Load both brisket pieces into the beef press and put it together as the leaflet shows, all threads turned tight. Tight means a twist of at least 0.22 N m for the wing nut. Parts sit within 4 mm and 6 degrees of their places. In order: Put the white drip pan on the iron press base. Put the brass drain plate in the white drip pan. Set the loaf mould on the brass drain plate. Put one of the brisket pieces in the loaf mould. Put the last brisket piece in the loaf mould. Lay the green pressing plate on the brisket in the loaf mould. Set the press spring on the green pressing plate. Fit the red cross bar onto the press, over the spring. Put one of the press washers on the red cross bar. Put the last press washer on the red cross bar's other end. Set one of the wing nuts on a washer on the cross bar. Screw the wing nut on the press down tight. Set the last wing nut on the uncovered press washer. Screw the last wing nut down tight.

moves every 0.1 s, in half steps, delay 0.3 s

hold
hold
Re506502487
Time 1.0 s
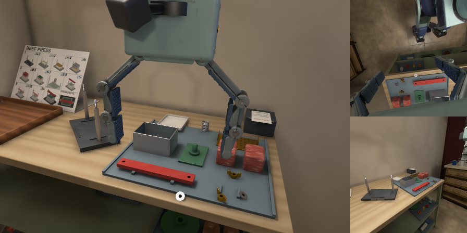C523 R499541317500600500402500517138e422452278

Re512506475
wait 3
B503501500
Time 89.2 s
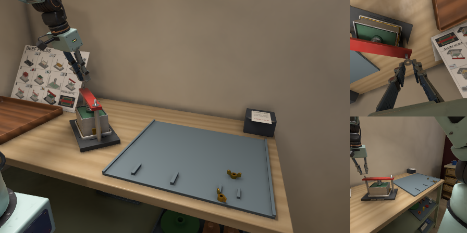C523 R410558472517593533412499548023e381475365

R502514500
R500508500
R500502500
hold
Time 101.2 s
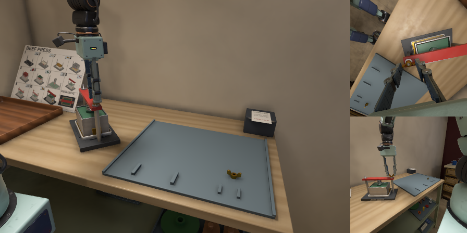C523 R436561428501600501462500593040e399461353

R500500498500502500500
R504500499
R516498501
R529498501498500502500
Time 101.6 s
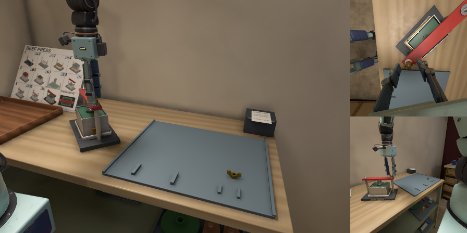C523 R435562428501600501498499600050e396462354

R529500501
R523504502500500500460
R510502500500500500460
R504500499500500500460
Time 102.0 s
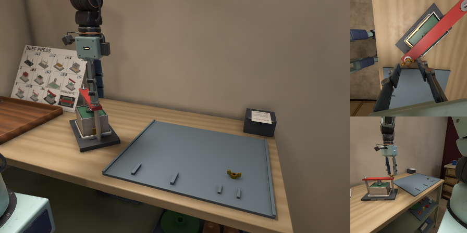C523 R439561428500600500498500600050e398462356

R500500500500500500462
hold
hold
R499500496
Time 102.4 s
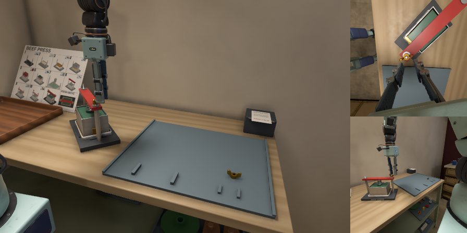C523 R442562428500600500498500600018e399463357

R494500479500492500500
R485500462500484500500e501482461
R469500465500482500500
R456500484500482500500
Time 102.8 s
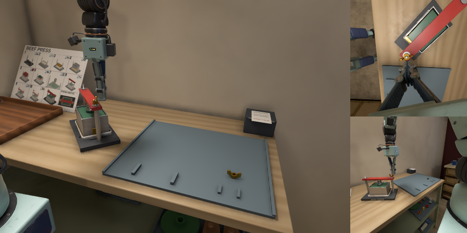C523 R441562427500600500498500600000e399462355

R448502504498482500500
R451502523500482500500
R471500542500482500500
R489500551500482500500
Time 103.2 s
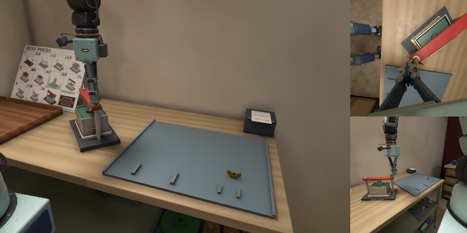C523 R434562421500600500484500599000e398459348

R513502550500482500500
R534502539500482500500
R549500522500482502500
R553500502502482502500
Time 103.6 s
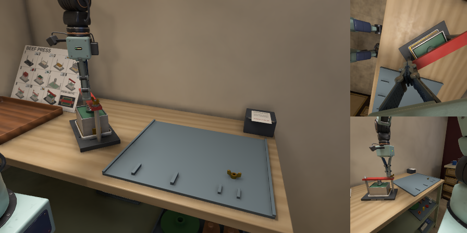C523 R430562431501600499469501595000e396463356

R547500479502482500500
R533498459500482498500
R515500450500482498500
R495500448500482500500
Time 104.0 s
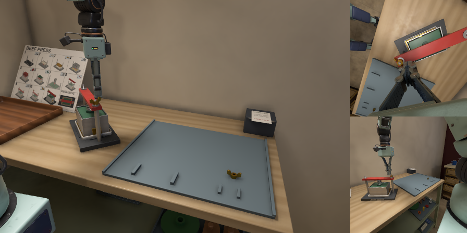C523 R439562433500600500458500591000e401463359

R470500459500482500500
R454500472498482500500
R448500495498482500500e487496484
R452500517498482500500
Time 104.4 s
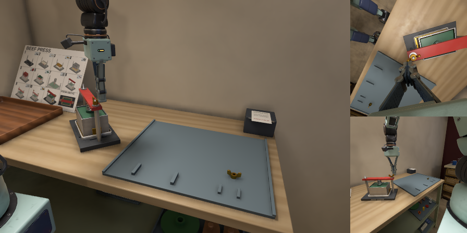C523 R440562424500600501446499584000e404458349

R464502537498482500500
R478502549500482500500
R504502552500482502500
R527500546500482502500
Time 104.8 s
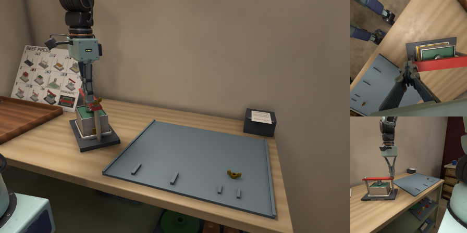C523 R430562425501600500433501575000e401459349

R544500529502482500500
R550500509502482500500
R550500485502482500500
R541500468500482500500
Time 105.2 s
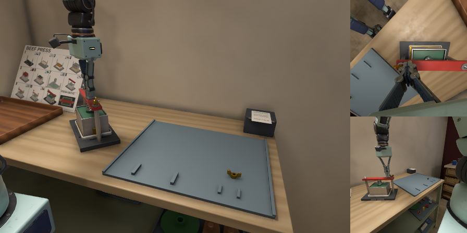C523 R434563434500600499424501565000e401463358

R522500453500482500500
R499500449500482500500
R475500454500482500500
R461500464500482500500
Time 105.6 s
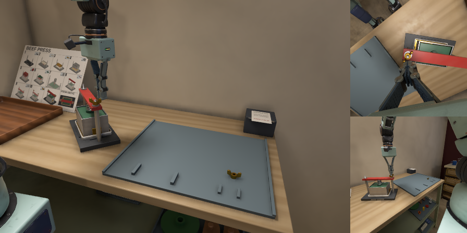C523 R442563428500600500416500554000e406460355

R451500489498482500500
R449500509498482500500
R457502532498482500500
R472500546500480500500e476516537
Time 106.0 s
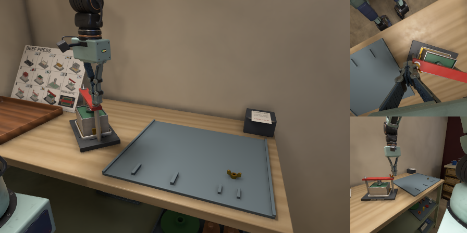C523 R435563421500600500409500542000e407457346

R499502551500482500500
R519502549502482500500
R539500536502482500500
R548500516500482500500
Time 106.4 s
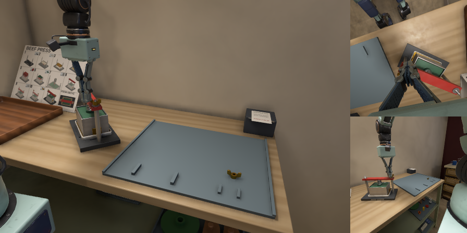C523 R429563429500600499404500528000e403460353

R552500493500482502500
R546500473500482500500
R529500456502482500500
R507500448502482500500
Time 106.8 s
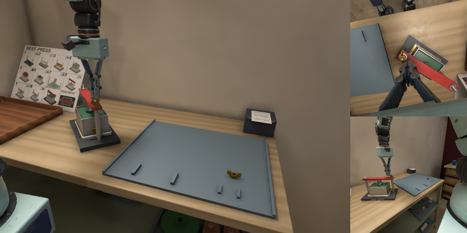C523 R436563434500600500401500516000e406462358

R486500448500482500500
R466500459498482498500
R452500482498482498500
R448502504498482500500
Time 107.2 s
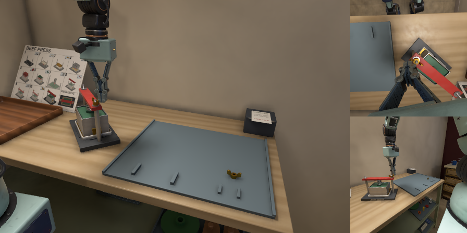C523 R441563425500600501400500503000e410457349

R453500523500482500500
R469500540500482500500
R491500548500482502500
R511500547500482502500
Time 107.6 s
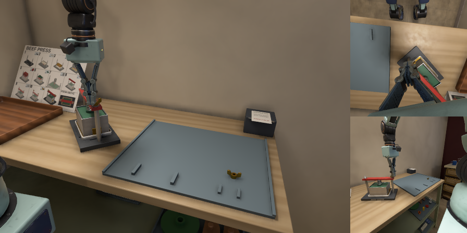C523 R432563422500600500401500489000e408456346

R513490526500490500500
R509480504500496500534
R516482485e501494484
R529492478
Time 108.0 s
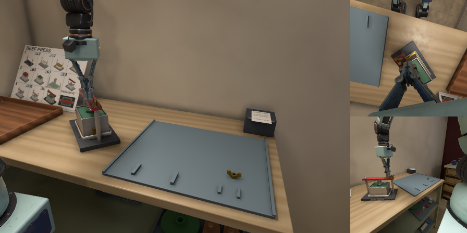C523 R430563431500600500403500476000e407460354

R523500482
R512504490
hold
hold
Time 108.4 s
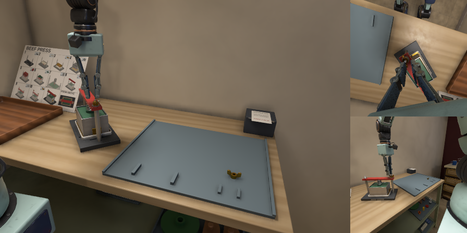C523 R435560428500600500403500476034e408458351

hold
R500510498
R502520498
R502522500
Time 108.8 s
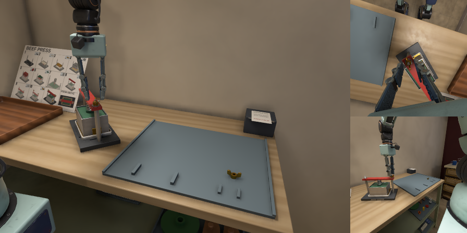C523 R435561428500600500403500476034e409458351

R500518500
R500510500
hold
R500500500
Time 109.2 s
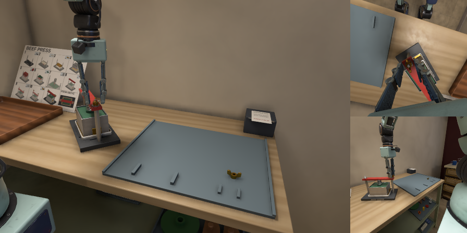C523 R436565428500600500403500476034e408459352

R500500500500500500466
hold
hold
hold
R500500500
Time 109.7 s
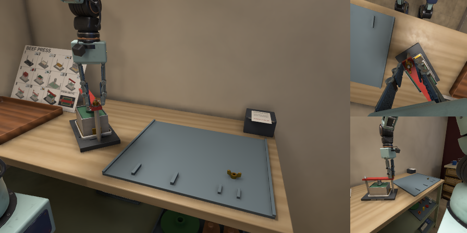C523 R436565427500600500403500476032e408459353

hold
R500500500502508500500
R500500500502544500500
R500500500500582500500
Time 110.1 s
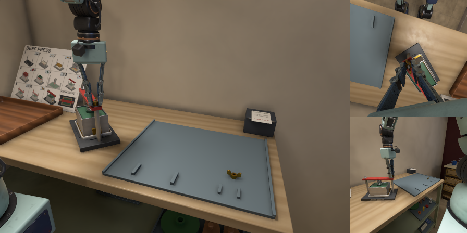C523 R436565427500600500403500476017e408459353

R500500500500598500500
R500500500500602500500e473506507
R500500500500604500500
R500500500500602500500
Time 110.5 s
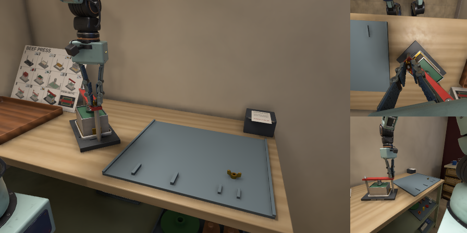C523 R435565427500600500401500517017e406459353

R500500500500604500500
R500500500500602500500e467512510
R500500500500604500500
R502498500500598498500
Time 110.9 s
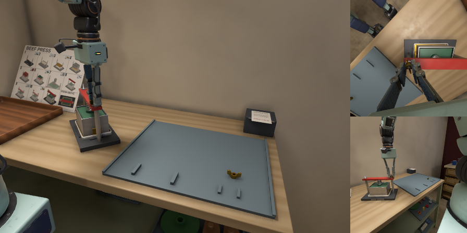C523 R435565428500600500450500586017e400461355

R502498500500576498500
R500498498500552500500
R500498498500538500500
R500500498500536500500
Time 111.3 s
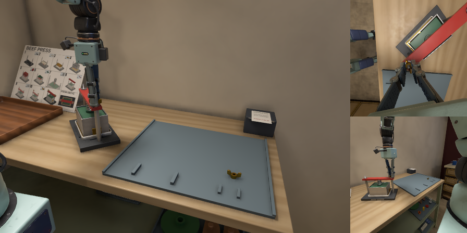C523 R436565428500600500512500599017e394464357

R500500498500538500500
R500498498500536500500
R500498498500536500500e479512508
R500498498500536500500
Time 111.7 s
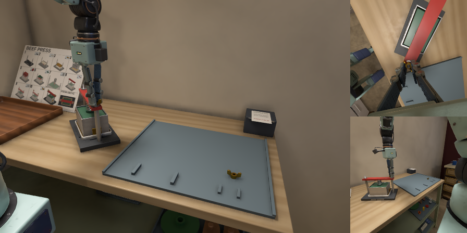C523 R436565428500600500541500591016e391465358

R500500498500528500500
R500500498500520500500
R500500500500494500500
hold
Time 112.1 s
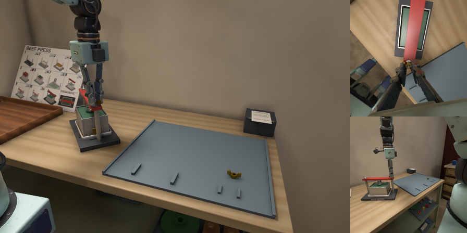C523 R436565428500600500563500578016e388467359

hold
hold
hold
R500500500500500500522
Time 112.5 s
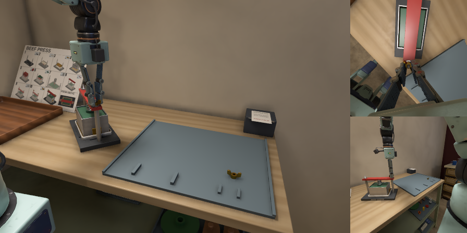C523 R436565428500600500562500578016e388467359

hold
hold
hold
hold
hold
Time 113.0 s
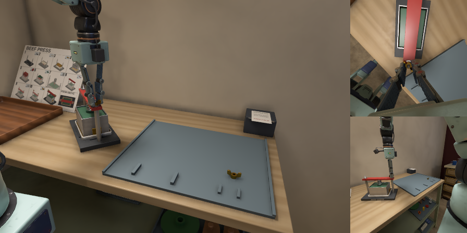C523 R436565428500600500562500578027e388467359

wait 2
R500480500
R506460497
R532454488500494500500
R561464481500486500500
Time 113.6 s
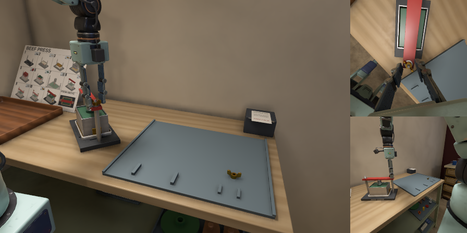C523 R436565428500600500562500578038e388467359

R594488468500470500500
R612512459498456500516
R620532456498444500500e563498523
R620542458500436500500e566504527
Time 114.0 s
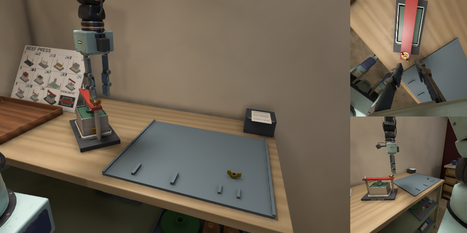C523 R445556425500600501556499583038e396463356

R614546459500430500500e570506528
R610546457500426500500e572510527
R608548458500424498500e572514525
R607546460500424498500e575518523
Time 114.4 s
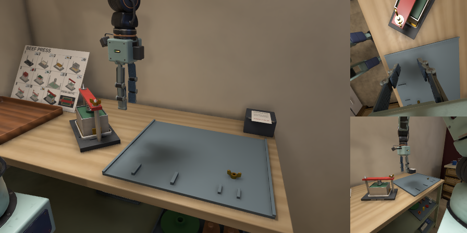C523 R471564415499600500516500599054e411464362

R607546460500424498500e579522522
R607546460502426500500e583526517
R612544457502428500500
R616542456500432498500
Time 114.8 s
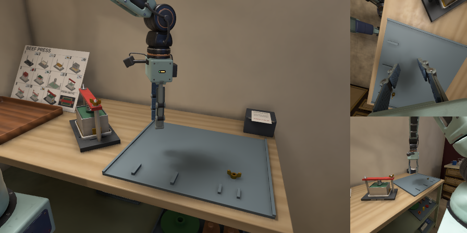C523 R494574406499600499460500592054e428468368

R620540456500438498500
R618536458500446498500
R616532458502460498500
R603526465502474498500
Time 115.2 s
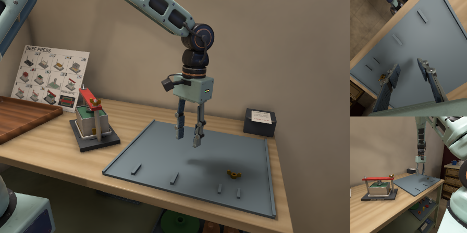C523 R519584397499600499419500559054e449476370

R577520474
R549518481500496498500
R521510492
hold
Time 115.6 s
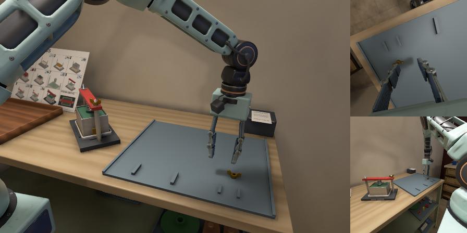C523 R545591388499600499406499535054e467486368

hold
R500500500
R500502500
R500516500502500500500e501506506
